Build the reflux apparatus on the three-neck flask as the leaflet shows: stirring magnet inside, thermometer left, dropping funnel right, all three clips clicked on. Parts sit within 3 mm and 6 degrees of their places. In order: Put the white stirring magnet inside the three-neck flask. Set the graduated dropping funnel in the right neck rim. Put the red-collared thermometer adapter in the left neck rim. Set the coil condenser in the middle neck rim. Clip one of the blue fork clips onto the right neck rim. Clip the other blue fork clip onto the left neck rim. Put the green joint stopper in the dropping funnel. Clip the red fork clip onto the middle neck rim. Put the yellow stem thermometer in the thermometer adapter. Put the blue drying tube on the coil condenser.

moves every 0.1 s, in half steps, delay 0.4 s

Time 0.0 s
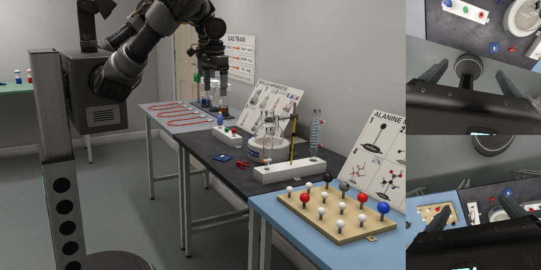C517 R510566570500600500456500590110e485490512 L504566672500600500544500410110e441496686

hold
R500496500 L500496500
R500488500e500488500 L500488500e500488500
R500476500e500474500 L500476500e500474502
R498464500e502462500 L498464500e500462502
R498454500e500456500 L498454500e500456498
R498444500e496450501 L500444500e499450494
R500446500e496450501 L500446500e499452494
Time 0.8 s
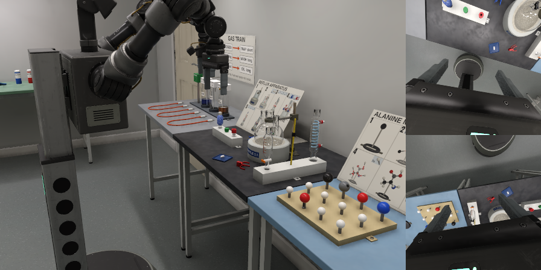C517 R510563570500600500456500590110e485487512 L504563672500600500544500410110e441493686

R500452500e498454500 L500452500e500456498
R500458500e500458500 L500456500e500458500
R500458500e500458500 L500458500e500458500
R500456500e500458500 L500458500e500458500
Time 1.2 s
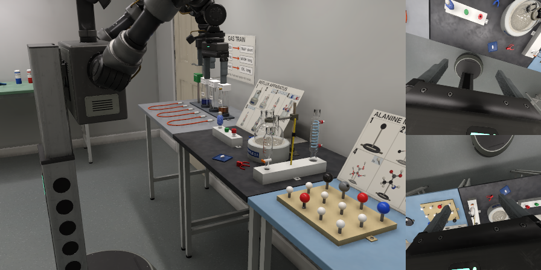C517 R510553570500600500456500590110e484477512 L504553672500600500544500410110e441484685

R500454500e500456500 L498456500e500456500
R498458500e500458500 L498458500e500458502
R498460500e500458500 L500458500e500458500
R500460500e500458500 L500460500e500458500
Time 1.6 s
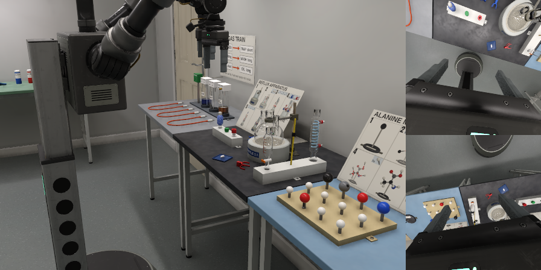C517 R510543570500600500456500590110e484468512 L504544672500600500544500410110e441475685

R500456500e500458500 L500456500e500456500
R500456500e500456500 L500456500e500456500
R500456500e500456500 L500456500e500456500
R500458500e500458500 L498458500e500458502
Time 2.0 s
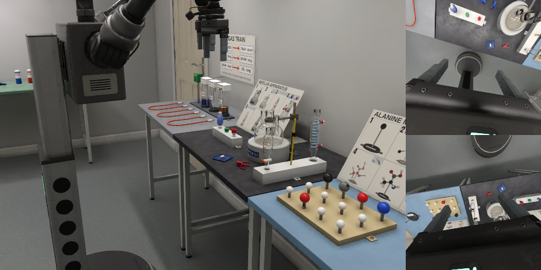C517 R510536570500600500456500590110e484461512 L504536672500600500544500410110e441468685

R500460500e502458500 L498460500e500458502
R498468500e506464499 L500468500e502462508
R500478500e506472499 L500478500e502472508
hold
